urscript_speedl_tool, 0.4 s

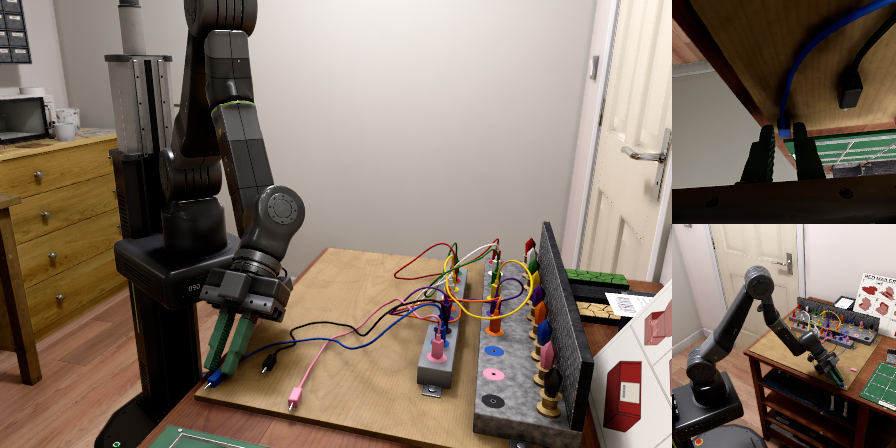R -150 377 591, -27 72 -64, 93 1 -38, 17. Camera 407, 0 30 95, 100 0 0

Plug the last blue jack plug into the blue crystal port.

speedl(in_tool([-0.002, 0.001, 0.016, 0.00, 0.00, 0.00]), a=5)
rq_move(217)
